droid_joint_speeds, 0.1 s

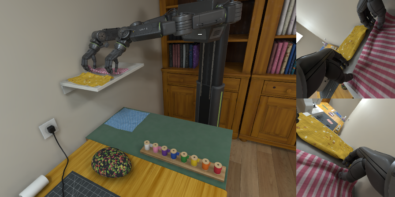R joints 77 20 -62 34 66 -51 -4, 762 -230 428, 7 2 -100, 97 23 7, 23, tips 13 22 104, 17 57 105, 4 57 105, -11 57 102, -23 59 92. L joints 84 -9 -92 40 52 -62 62, 691 -80 429, 7 0 -100, -100 -2 -7, 22, tips 13 -22 105, 17 -57 105, 3 -56 105, -10 -57 102, -23 -59 92. Torso joints 937. Base. Camera 1018 740 673, -49 -74 -45, -81 59 -9

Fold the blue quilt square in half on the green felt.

[0.11, -0.18, 0.04, -0.36, 0.06, 0.02, -0.20, 0.72, 0.000, 0.000, 0.000, 0.000, 0.000, 0.000, 0.000, 0.000, 0.000, 0.000, 0.000, 0.000, 0.000, 0.000, 0.000, 0.02, -0.03, 0.03, -0.10, 0.03, 0.02, -0.08, 0.72, 0.000, 0.000, 0.000, 0.000, 0.000, 0.000, 0.000, 0.000, 0.000, 0.000, 0.000, 0.000, 0.000, 0.000, 0.000, 0.000, 0.000, 0.000, 0.00]
